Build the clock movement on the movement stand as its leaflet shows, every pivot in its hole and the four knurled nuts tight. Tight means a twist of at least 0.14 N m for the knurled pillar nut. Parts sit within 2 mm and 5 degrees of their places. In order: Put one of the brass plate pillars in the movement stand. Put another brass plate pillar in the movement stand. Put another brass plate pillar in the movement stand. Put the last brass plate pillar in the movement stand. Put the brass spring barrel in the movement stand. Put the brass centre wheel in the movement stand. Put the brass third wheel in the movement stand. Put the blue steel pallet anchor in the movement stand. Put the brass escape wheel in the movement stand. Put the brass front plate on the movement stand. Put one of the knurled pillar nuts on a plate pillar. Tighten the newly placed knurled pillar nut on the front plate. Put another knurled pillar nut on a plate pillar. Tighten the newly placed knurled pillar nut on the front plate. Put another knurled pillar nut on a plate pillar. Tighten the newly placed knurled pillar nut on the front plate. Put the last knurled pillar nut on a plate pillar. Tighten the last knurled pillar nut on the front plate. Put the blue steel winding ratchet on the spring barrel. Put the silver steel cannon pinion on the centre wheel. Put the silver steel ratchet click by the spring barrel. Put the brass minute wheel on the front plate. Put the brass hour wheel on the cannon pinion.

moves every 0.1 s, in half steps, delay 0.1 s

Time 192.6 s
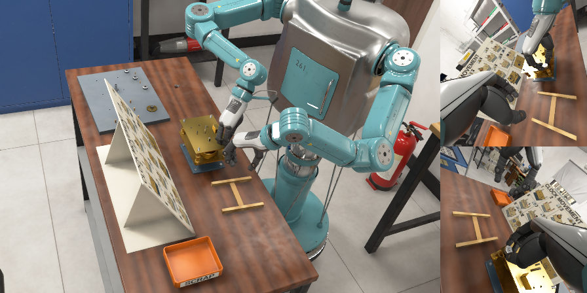C543 R534734500496600496443494418010t510534623i524562625m506557624e504680580 L543719462500600500593500462033t516477624i521429626m504429626e627701463

Rt502495500i500505500m500507501
Rt504493500m500509501
Rt504494501i499503500m500509501
Rm500504501
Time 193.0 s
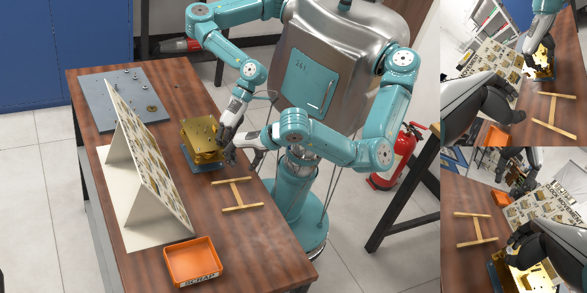C543 R534734500497600496443495418025t514527624i524566625m506568625e504680580 L543719462500600500593500463033t516477624i521429626m504429626e627701463

Rt501499501m500500501
hold
Rm500499500
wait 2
R498484501
R494468507t500499500i500501500m500501500
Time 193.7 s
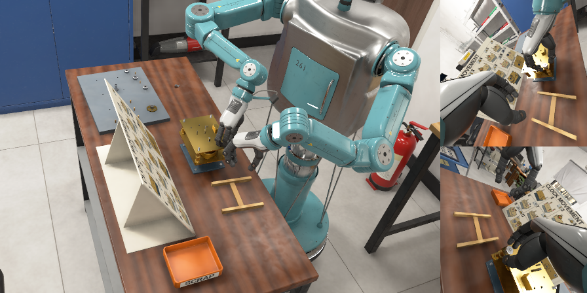C543 R534733500497600496443495418025t515527624i524566625m506567625e504679580 L543719462500600500593500462033t516477624i521429626m504429626e627701463

R478454526500496500500
R460450551500490500500
R445464570500482500500
R436486580500476500500e468482623
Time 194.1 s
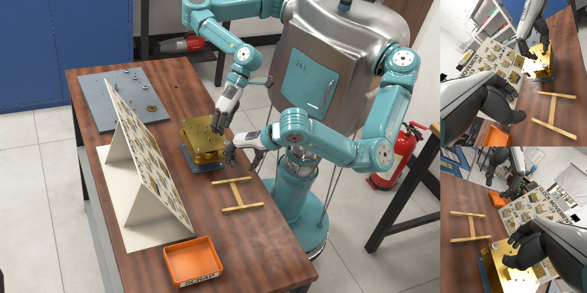C543 R527724510497600495449494414027t515526624i524567625m506568625e499674594 L543719462500600501593500462033t516477624i521429626m504429626e627701463

R433502584502474499500e478488632
R433510584502476499500e491494631
R433514584500478500500e504498626
R433516584500478500500
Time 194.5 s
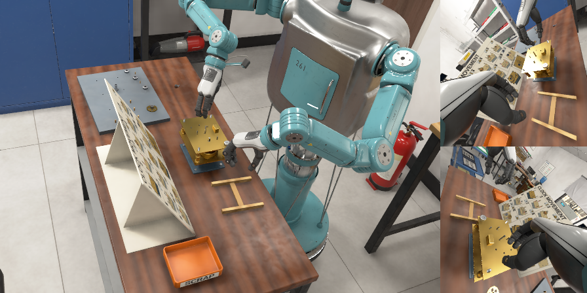C543 R511726530498600495467494406027t515526624i524567625m506568625e496673621 L543719462500600500593500462033t516477624i521429626m504429626e627701463

R431514585502478499500
R431514585502478499500
R432514582500478500500
R433514584500478500500
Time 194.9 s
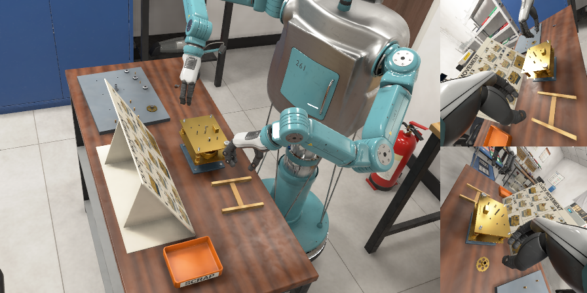C543 R498728545499600495481495402027t515526624i524567625m506568625e502672643 L543719462500600500593500462033t516477624i521429626m504429626e627701463

R431514585500478500500
R431516585500478500500
R433516584502478499500
R432514582503476501500
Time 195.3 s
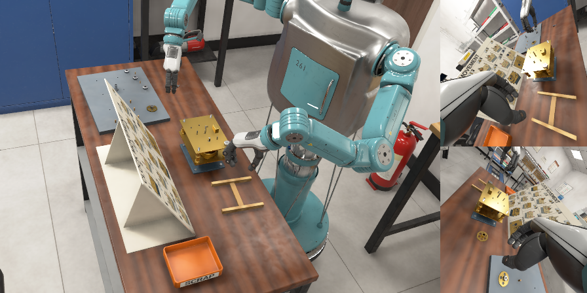C543 R483732563500600495496495400027t515526624i524567625m506568625e508672655 L543719462500600500593500462033t516477624i521429626m504429626e627701463

R434514581501476502500
R435516583500476500500
R436524580500474500500
R440532574500474500500
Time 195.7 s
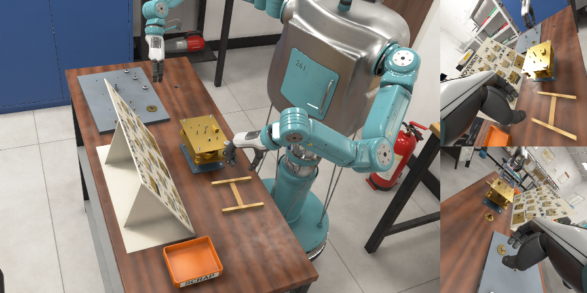C543 R469735580501600494514494401027t515526624i524567625m506568625e509673657 L543719462500600500593500462033t516477624i521429626m504429626e627701463

R452538556501482502500
R465540542503490501500
R477548529e488508481
R486554519
